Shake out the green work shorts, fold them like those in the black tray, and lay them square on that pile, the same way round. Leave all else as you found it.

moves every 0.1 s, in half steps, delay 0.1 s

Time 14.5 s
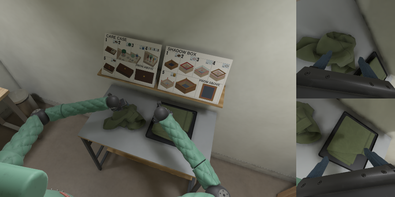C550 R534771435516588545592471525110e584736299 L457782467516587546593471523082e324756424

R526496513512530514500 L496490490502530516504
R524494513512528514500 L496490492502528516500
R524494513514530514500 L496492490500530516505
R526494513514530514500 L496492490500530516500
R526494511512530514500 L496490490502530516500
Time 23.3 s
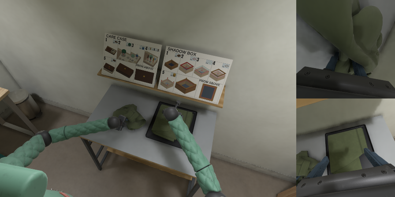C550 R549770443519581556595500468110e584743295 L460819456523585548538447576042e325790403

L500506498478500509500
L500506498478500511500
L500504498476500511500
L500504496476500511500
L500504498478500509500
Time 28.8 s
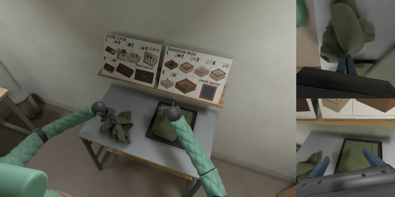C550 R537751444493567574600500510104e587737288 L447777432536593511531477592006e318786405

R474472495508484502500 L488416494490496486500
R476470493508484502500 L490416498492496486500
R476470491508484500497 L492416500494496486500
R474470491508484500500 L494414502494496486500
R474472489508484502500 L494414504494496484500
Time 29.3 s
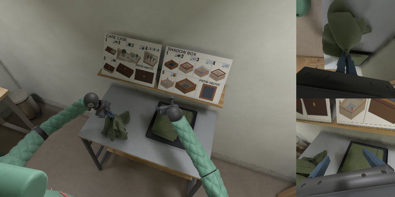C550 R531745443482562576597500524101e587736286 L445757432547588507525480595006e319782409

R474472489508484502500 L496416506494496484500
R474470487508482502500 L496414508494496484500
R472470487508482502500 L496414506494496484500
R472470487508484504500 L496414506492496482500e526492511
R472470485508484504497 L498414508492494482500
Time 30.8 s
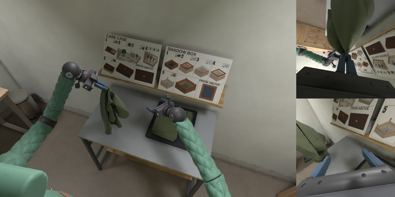C550 R513724431444544570578500563098e589733280 L445692438578563502507489599006e335764422

R475470473506484506500 L496416506496496488500e532468517
R475468473506484504500 L496414504494496488500
R475470473506484504500 L498414504494496488500
R475470471506484506500 L496414506494496488500
R475468469506482506500 L498414506494496486500
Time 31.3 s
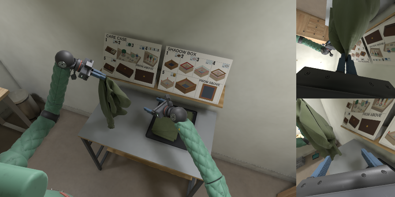C550 R507718425433538564569500572094e589734278 L445673440583556501503493600006e342753427

R477468469506482506497 L498414506494496486500
R477468469506484506500 L498414504496496488500e534462513
R477470467506484506500 L496414504496496488500
R479468467504484506500 L498422504494496490500
R479468467504484506500 L496428504494498490500
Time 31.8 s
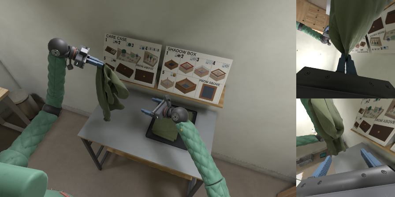C550 R502710417423531555558500581091e589736277 L445653442588547502499497600005e348741430

R481470468504484506500 L496442504496498492500
R483472470504486506500 L496452502498498492500
R485478476504488506500 L496462502498498494500
R488484482502492504500 L496470500
R492490488 L496482498
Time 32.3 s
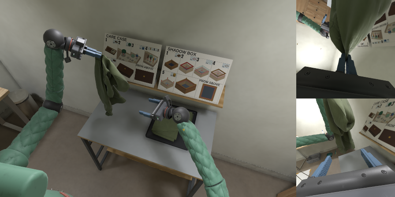C550 R499705411416526547549500587091e588739276 L445642443590543502498500600005e351734432

hold
L496496498500500498500
hold
hold
hold
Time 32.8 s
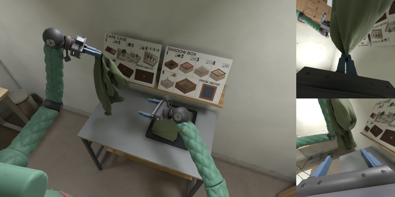C550 R499704410415526547548500587091e588738276 L445641443590543502498500600005e351734432

hold
hold
hold
hold
hold
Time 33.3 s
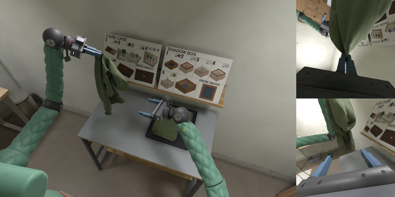C550 R499704410415526547548500587091e588738276 L446641443590543502498500600005e351734432

hold
hold
hold
hold
hold
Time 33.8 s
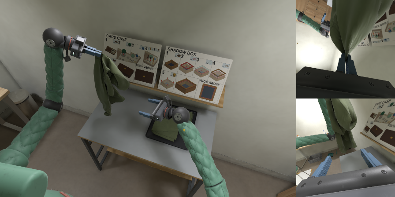C550 R499704410415526547548500587091e588738276 L446641443590543502498500600005e351734432

hold
hold
hold
hold
hold
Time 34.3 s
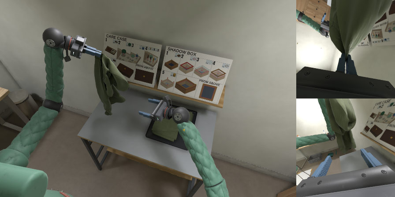C550 R499704410415526547548500587091e588738276 L446641443590543502498500600005e351734432

hold
hold
hold
hold
hold
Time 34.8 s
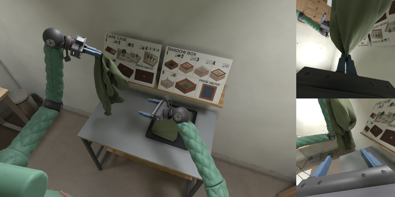C550 R499704410415526547548500587091e588738276 L446641443590543502498500600005e351734432

hold
hold
hold
hold
hold
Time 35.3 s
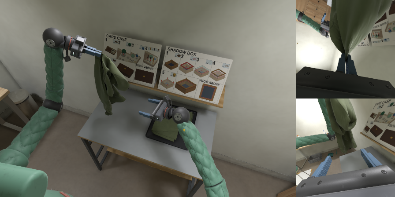C550 R499704410415526547548500587091e588738276 L446641443590543502498500600005e351734432

hold
hold
hold
hold
R496500500502500504497 L496492498
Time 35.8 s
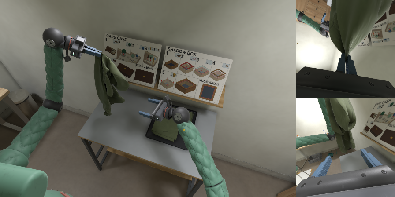C550 R499704410415526547548500587091e588738276 L446641443590543502498500600005e351734432

R496504502502500510495 L496488498
R496510504502498516500 L496484498
R496512506503498522495 L496482496
R494516508503500526500 L496478496
R492514508503500528497 L496476498
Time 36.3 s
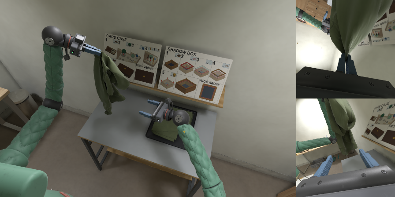C550 R499708412412512546547506588083e586747275 L446638443590543502498500600005e352731433

R490514508503498530500e472570515 L496472498
R490514510503498530497 L496468498
R488514510503498530500 L496464498e518480502
R488514510503496530497 L496464498
R488510510503496528500 L496464498
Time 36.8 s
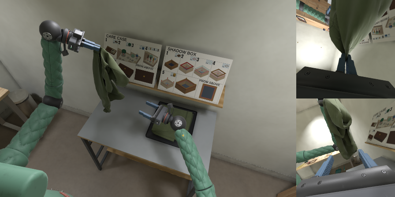C550 R496712415412485544542516589074e578765277 L446631443590543502498500600005e354725434

R486510512501496528497 L496460498
R484508512501496530500 L494462498
R484508512501494530496 L494462496
R484508514501494528500 L494462498
R484504514501494528497 L496464498
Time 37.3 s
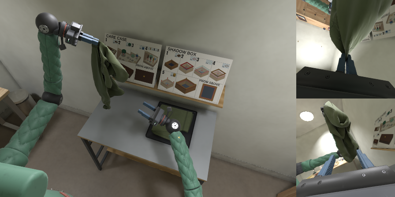C550 R494715418416465541534524591067e566784283 L445623443590543502498500600005e356717434

R482504514501494530500 L496462498
R482502514501494528497 L498462496
R482498514501494528500 L496462496
R482496516499494528496 L496462496
R480496516499492528500 L496464498
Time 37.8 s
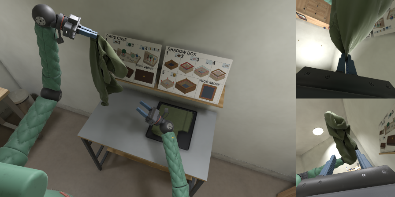C550 R490716422426444536521531593057e549801290 L445614443590543502498500600005e357709435

R480492516499492528497 L496462498
R476490515501490528500 L496462496
R476490517501490528497 L496462496
R474492517503488526500 L496464498
R472492517503488526497 L496468498
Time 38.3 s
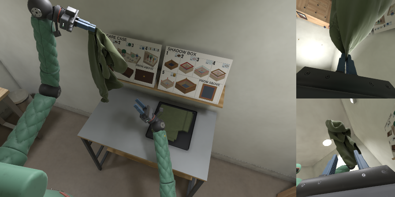C550 R485715427438427529505533594051e531812299 L446606443590543502498500600005e359700435

R472490515505488526500e423528550 L496470498
R470490515505486526497e421524550 L496472496
R470490515507486524500 L496476496
R468490515507486524500 L496480498
R470490517507486524500 L496484498
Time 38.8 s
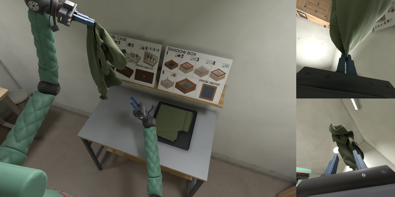C550 R478713432453414518487527595045e511819310 L445600443590543502498500600005e359695434

R468488517509484524495 L498486498
R470488517509484522500
R468488515509484522500 L498494496
R468488515509484522500
R468486515509484522496
